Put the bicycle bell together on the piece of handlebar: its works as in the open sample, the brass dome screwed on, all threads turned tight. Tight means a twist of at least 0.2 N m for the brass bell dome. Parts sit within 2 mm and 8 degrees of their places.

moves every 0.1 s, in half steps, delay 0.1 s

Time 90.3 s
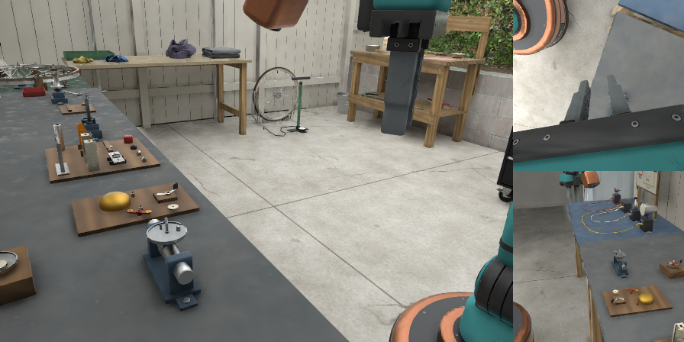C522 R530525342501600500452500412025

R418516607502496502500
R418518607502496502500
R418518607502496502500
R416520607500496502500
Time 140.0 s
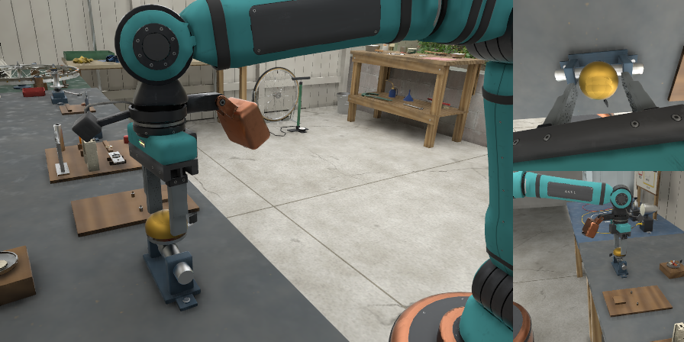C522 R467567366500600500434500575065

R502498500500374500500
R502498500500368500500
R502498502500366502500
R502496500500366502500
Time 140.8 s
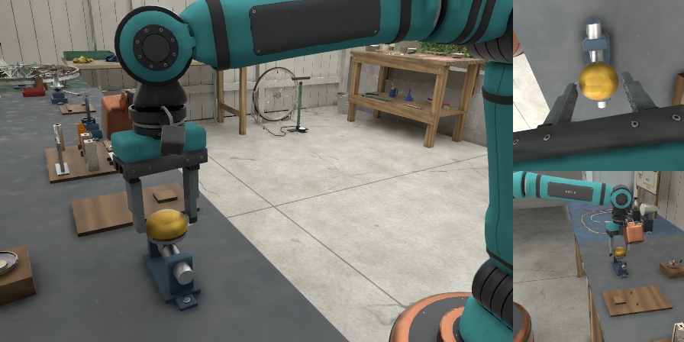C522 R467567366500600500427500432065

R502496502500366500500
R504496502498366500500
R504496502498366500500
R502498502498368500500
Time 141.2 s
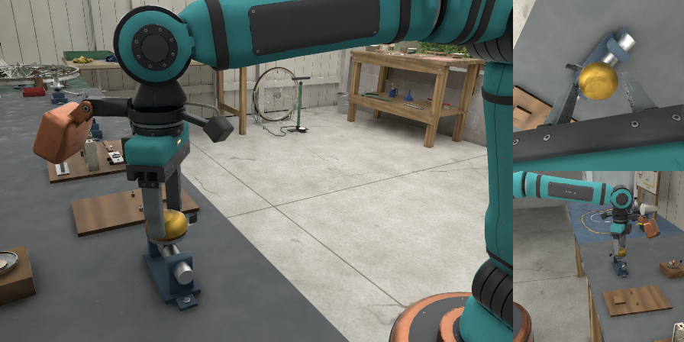C522 R467567366500600500501500400065

R502496500498368500500
R502496500498368500500
R502496500498366500500
R502498502498366500500
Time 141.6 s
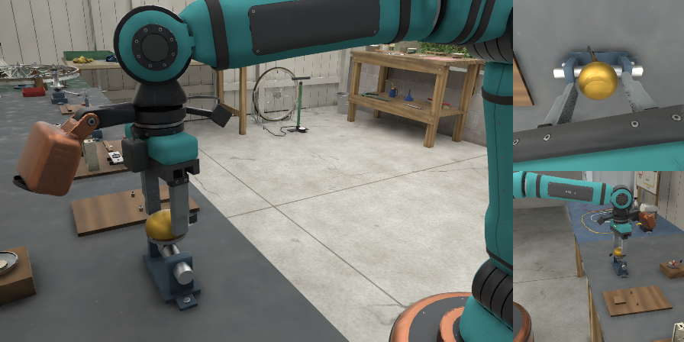C522 R467567366500600500574500432065

R502498502500366500500
R502496502500368500500
R502496500500368500500
R502496500500368500500
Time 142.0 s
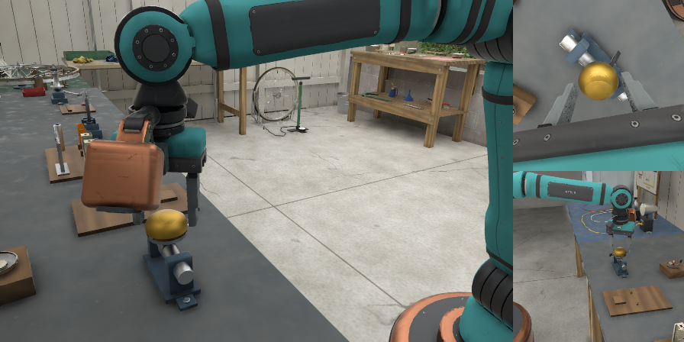C522 R467567366500600500600500509065

R504498502500366500500
R504498502500366498500
R502496502500368498500
R502496500500368498500
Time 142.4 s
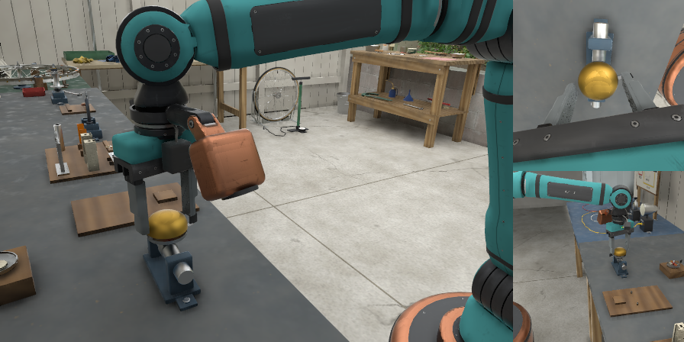C522 R467567366500600500561500579065

R502496500500368500500
R502498500500400500500
R502498500500444500500
hold
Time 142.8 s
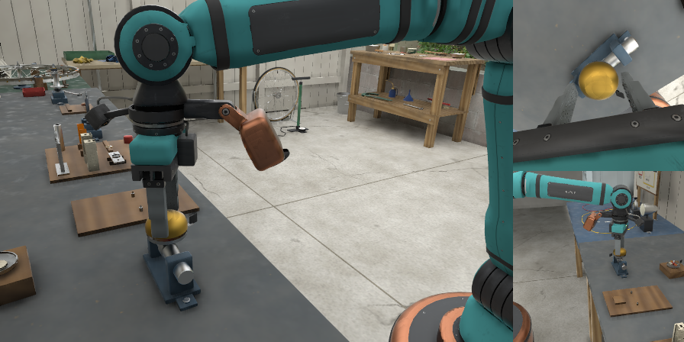C522 R467567366500600500493500600065

hold
R504496502
hold
hold
R502496500500508502488
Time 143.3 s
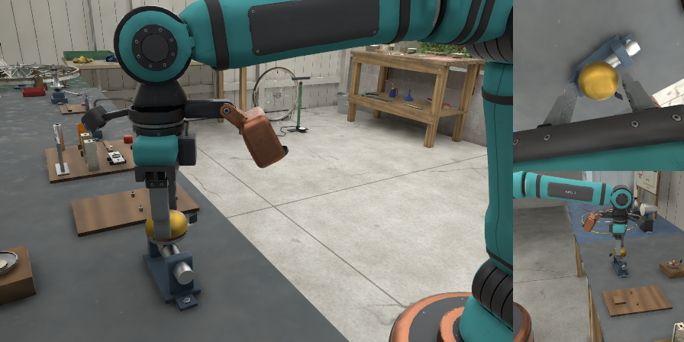C522 R467567366501600500490500599065

R502496500500518502500
R502496500500544500500
R502498500500572500500
R502500500500602500497
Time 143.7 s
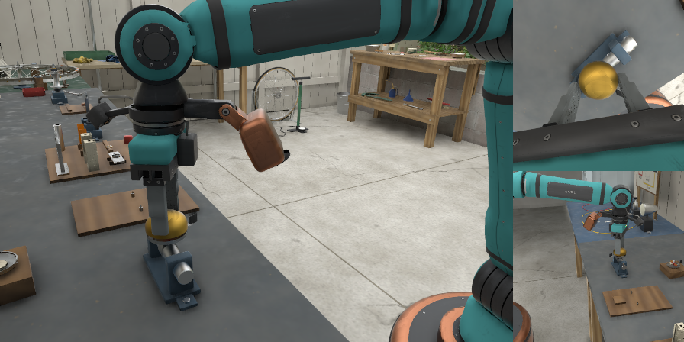C522 R467567366500600500506500600055

R502500500500618500500
R502500500500628500500
R502500500498630500500
R502500500498630500500
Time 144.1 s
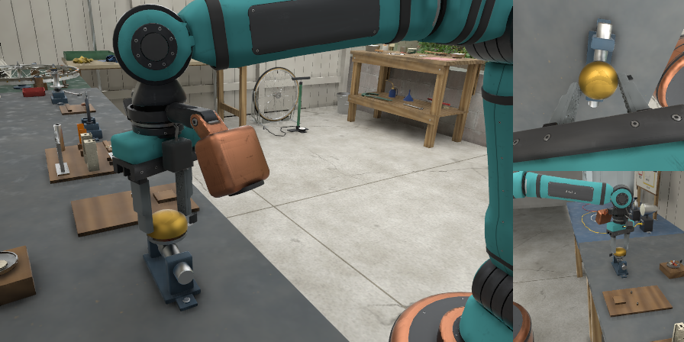C522 R467567366501600501571499571055

R502500500498630502500
R502500500500630502500
R502500500500630502500
R502500500500630500500
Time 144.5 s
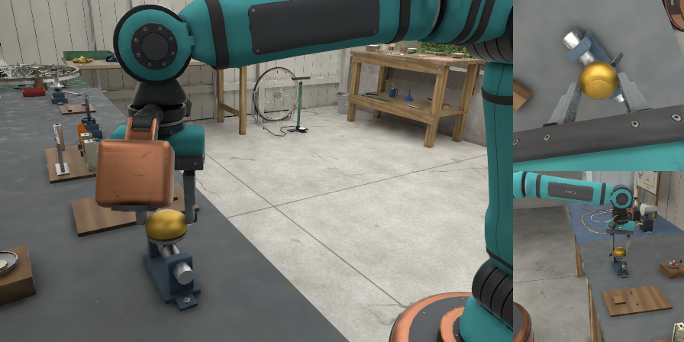C522 R467567366500600500600500498055

R504500500500630500500
R504500500500630502500
R504500500500630502500
R504500500500630502500
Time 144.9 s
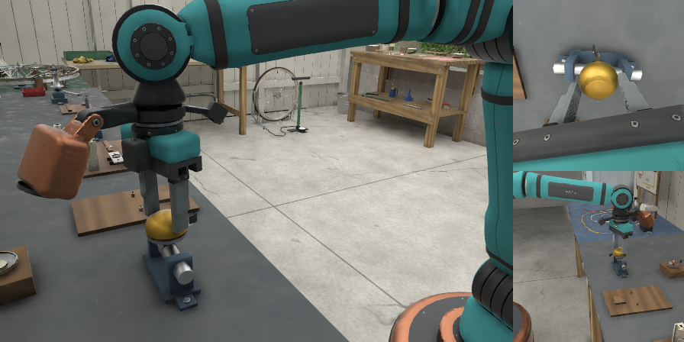C522 R467567366501600500568500427055

R504500500500628502500
R504498500500628500500
R504498500500630500500
R502498500500630500500
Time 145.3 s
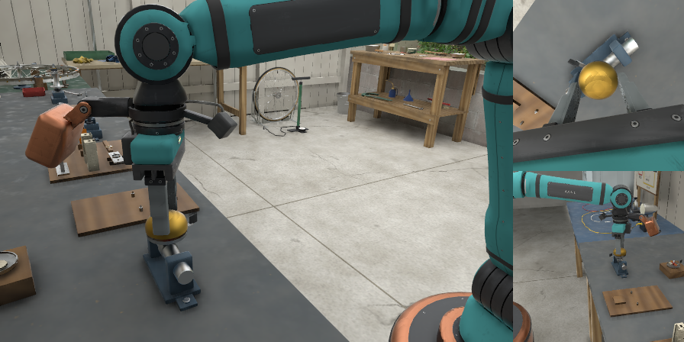C522 R467567366500600499485499401054

R502500500500630500500
R502500500500630500500
R502500500500630500500
R502498500502630500500
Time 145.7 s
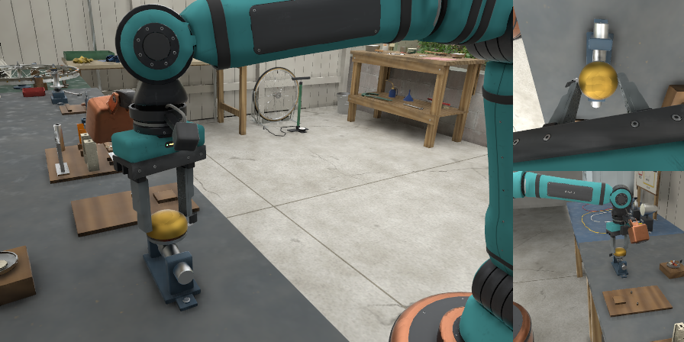C522 R467567366500600499424499434054

R502498500502630500500
R502498500500630500500
R502498500500630500500
R502500500500628500500
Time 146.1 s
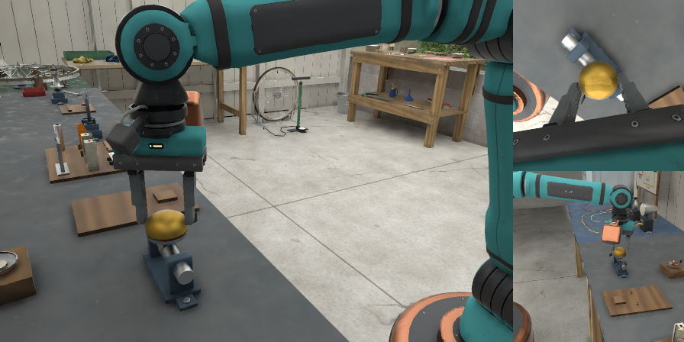C522 R467567366499600500400499509054

R502500500500628500500
R502500500498628500500
R502500500498598500500
R502500500498554498500
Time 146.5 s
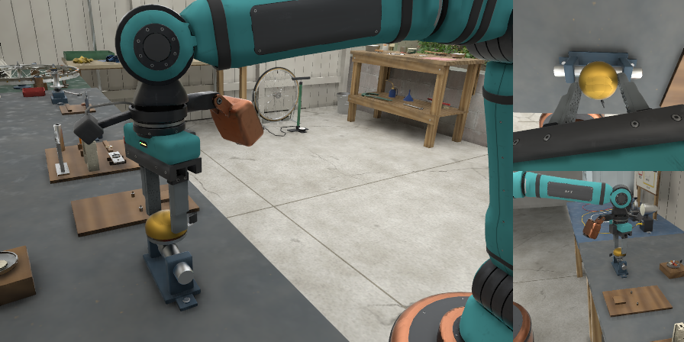C522 R467567366499600501436499577054

R502500500500518498500
hold
hold
R502496500500500500500
hold
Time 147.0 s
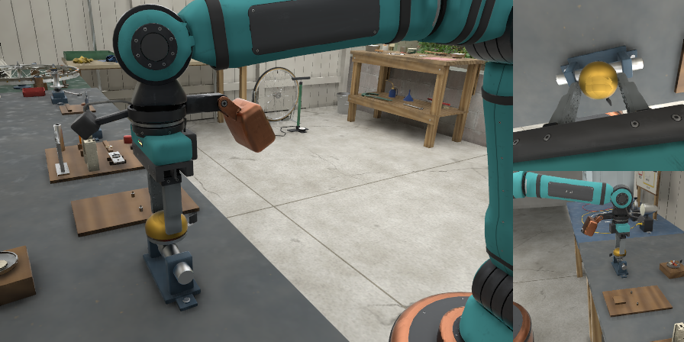C522 R467567366500600501449500586054

hold
hold
hold
R504500502498476500511
R504500502498450500500
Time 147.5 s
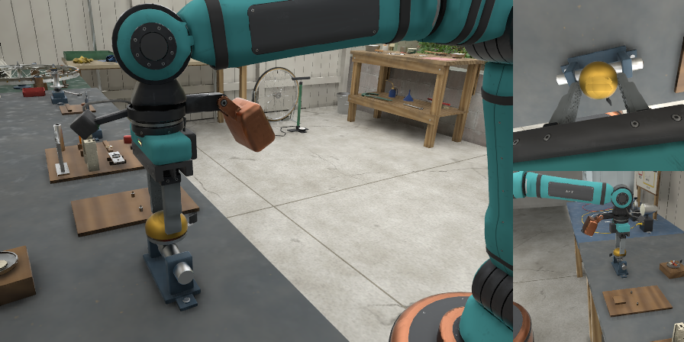C522 R467566366501600501449499586054

R504500502498414500500
R502498500500390502500
R502496500500372502500
R502496500500368502500
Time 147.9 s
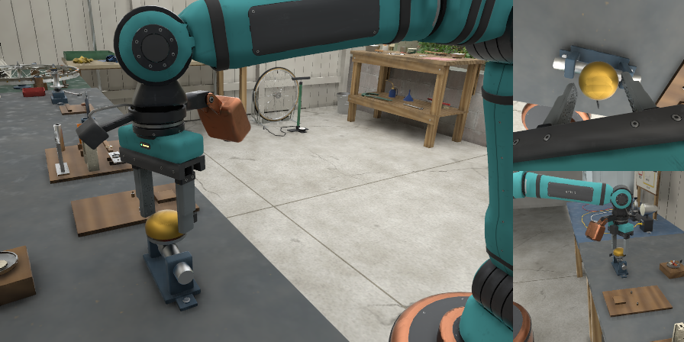C522 R467567366500600500412500547065

R502496502500366500500
R502498502500366500500
R502498500500366500500
R504496500500368502500
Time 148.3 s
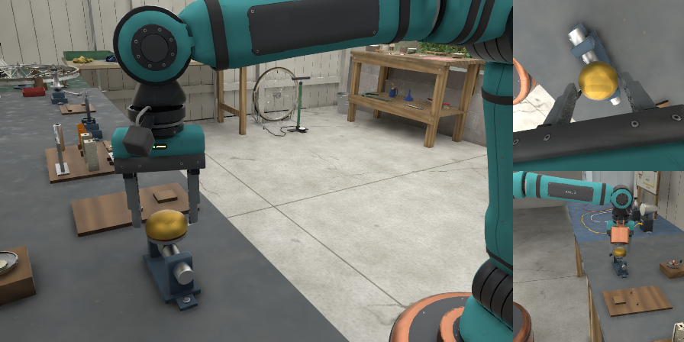C522 R467567366501600500406501467065

R504496500498368502500
R504496502498368502500
R502498502498366500500
R502496502500366500500
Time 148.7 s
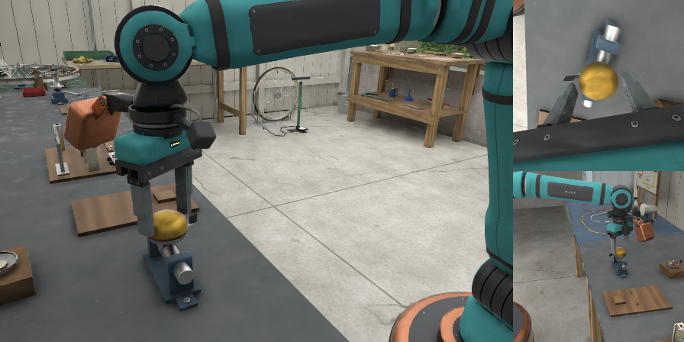C522 R467567366500600500460500408065

R502496500500366500500
R502496500498368502500
R502498500498368500500
R502498502498368500500
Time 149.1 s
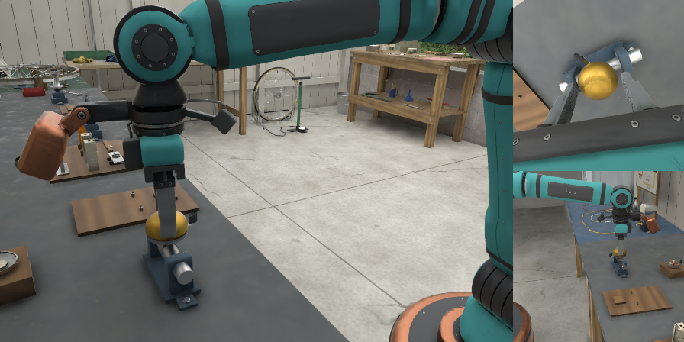C522 R467567366500600500541500409065

R502496502500366500500
R502496502500366500500
R504496500500366500500
R504498500498368500500
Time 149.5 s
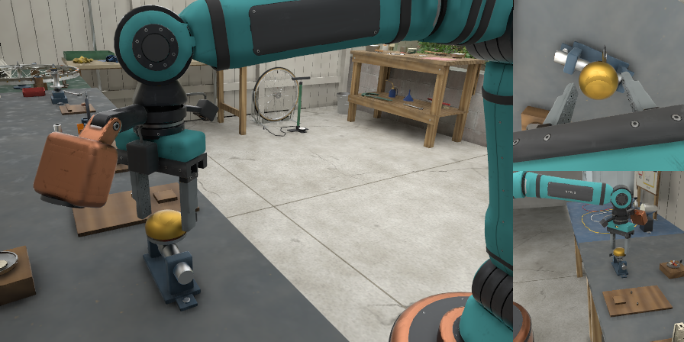C522 R467567366500600500595500468065

R502498500498368500500
R502496502500368498500
R502496502500368500500
R502496502500366500500
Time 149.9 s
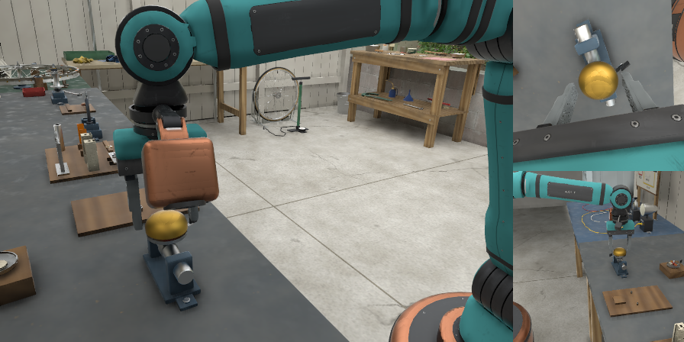C522 R467567366500600500588500548065

R502496502500366500500
R502496500502366500500
R502498500502368500500
R504498500502400500500
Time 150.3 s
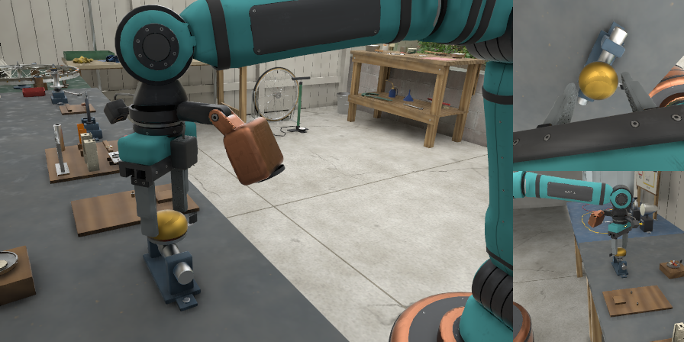C522 R467567366500600500524500597065

R504498502500446500500
R502496500500482500500
R502496500
hold
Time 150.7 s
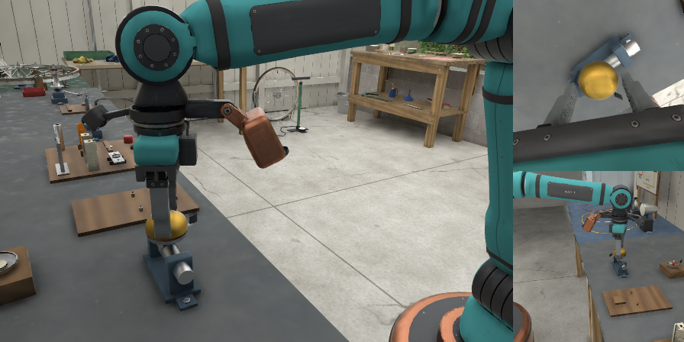C522 R467567366500600500489500599065

R502498502500502500485
R502498502500506500500
R502498502500514500500
R502498500500536500492
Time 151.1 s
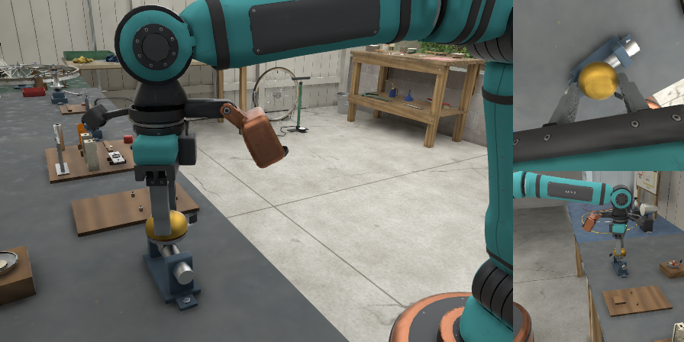C522 R467567366500600500491500600054

R504500500500564500500
R504500500500594500500
R504502500500614500500
R502502500500624500500
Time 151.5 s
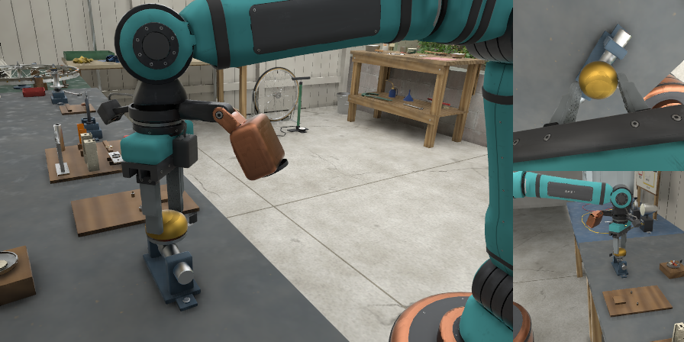C522 R467566366500600500532500595053

R502504500500628500500
R502506500498630500500
R502506500498630500500
R502508500498630500500
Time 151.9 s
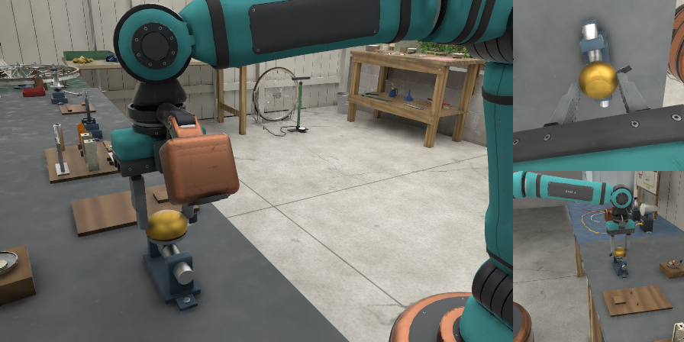C522 R467566366500600500590500544053

R502508500500630500500
R502510500500630500500
R502510500500630500500
R502510500500628502500
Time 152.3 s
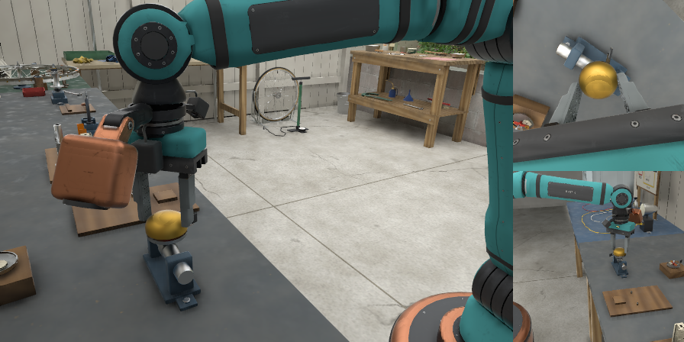C522 R467566366501600500594499467053

R502510500500628502500
R502510500500630500500
R502510500500630500500
R502510500500630500500
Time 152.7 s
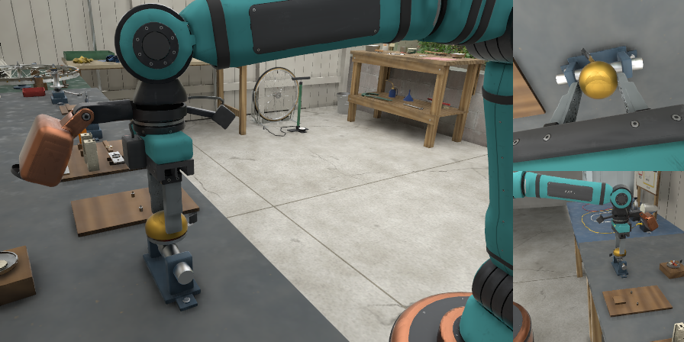C522 R467566366500600499533499406053

R502510500500630500500
R502510500500630500500
R502510500500630500500
R502510500502628500500
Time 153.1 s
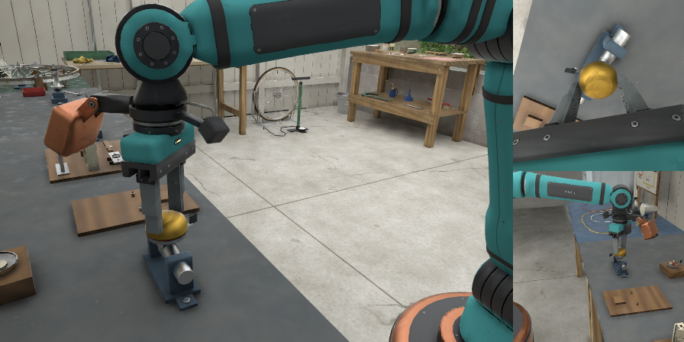C522 R467566366500600499465499406053

R502510500500628500500
R502510500500630500500
R502510500500630500500
R502510500500610498500
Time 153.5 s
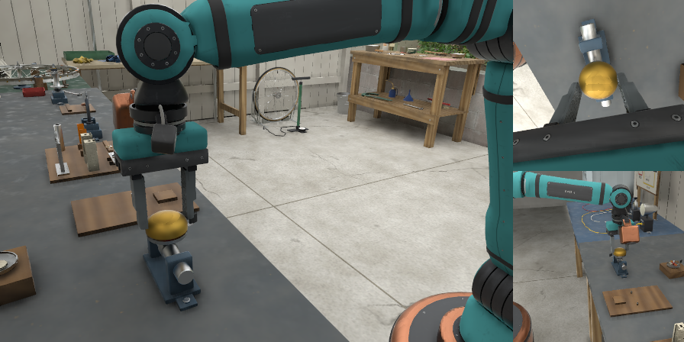C522 R467566366499600500409499459053

R502510500500580498500
R502510500500556500500
R502510500500548500500
R502510500500546500500
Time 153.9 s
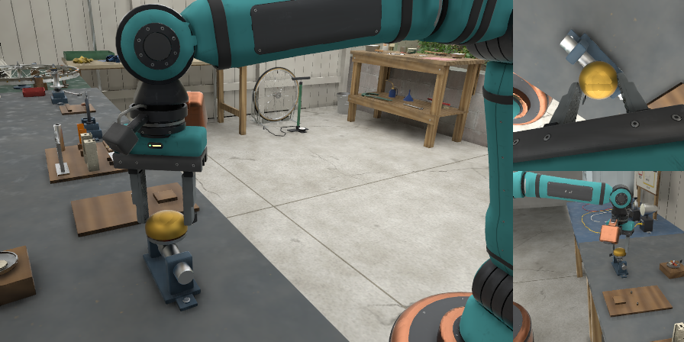C522 R467566366499600500400499507053

R502510500500546500500
R502510500500546498500
R502510500500546500500
R502510500500540500500
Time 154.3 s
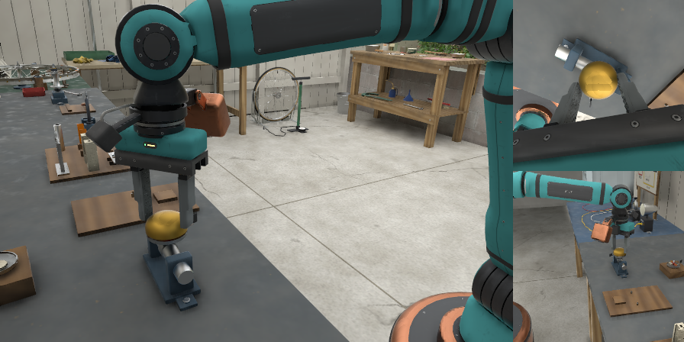C522 R467566366500600500406500534053

R502510500500530500500
R502496500500492500500
hold
hold
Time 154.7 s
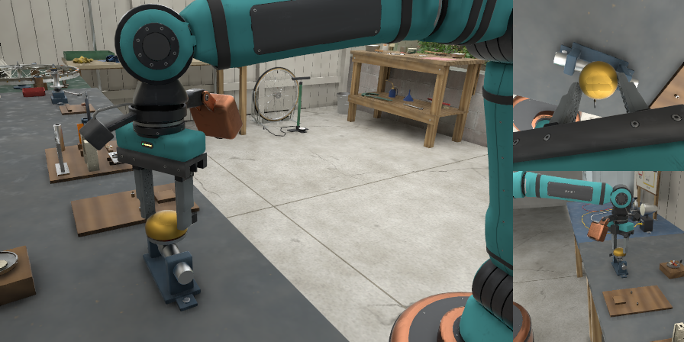C522 R467566366500600501409500542052

hold
hold
R502496500
R502496500500500500508
hold
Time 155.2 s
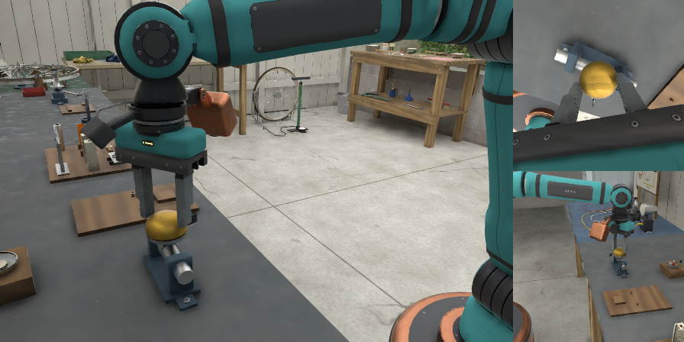C522 R467566366500600500408500539050

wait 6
R504500502500500500535
hold
R504482502
R504460502
R506432504
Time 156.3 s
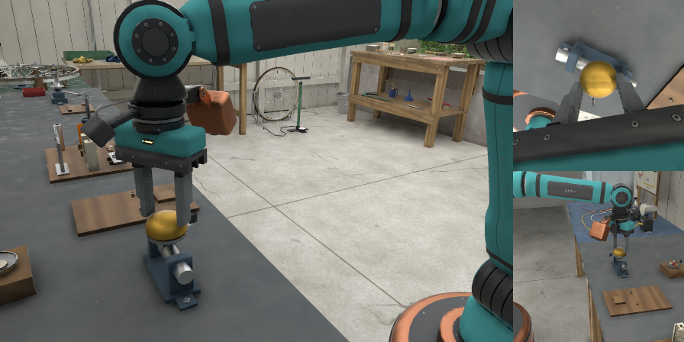C522 R467565366500600500408500539050

R510416503
R520406507
R533406508
R539426510
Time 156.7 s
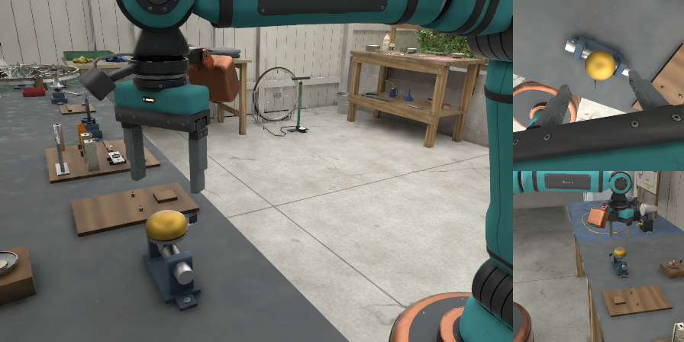C522 R469550367500600500408500539084

R537454510
R524480507
hold
hold
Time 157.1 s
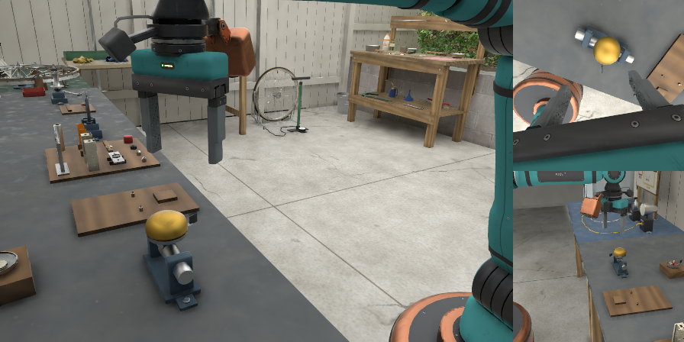C522 R474543368500600500408500539084

hold
hold
hold
hold
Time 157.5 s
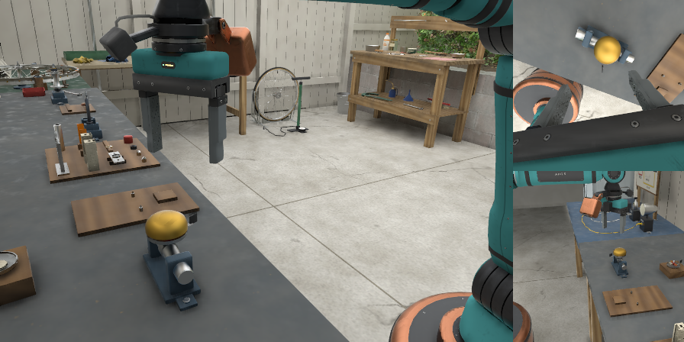C522 R474543368500600500408500539084

hold
hold
hold
hold
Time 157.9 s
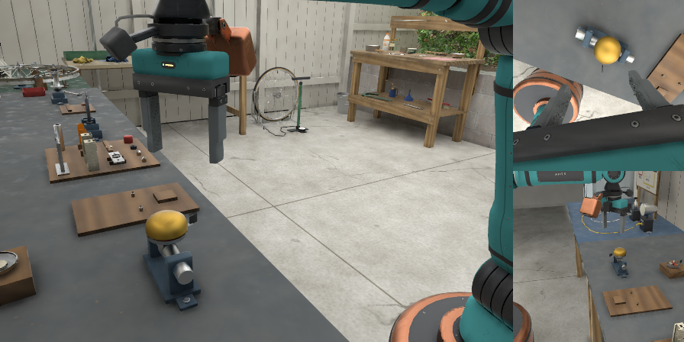C522 R474543368500600500408500539084

done
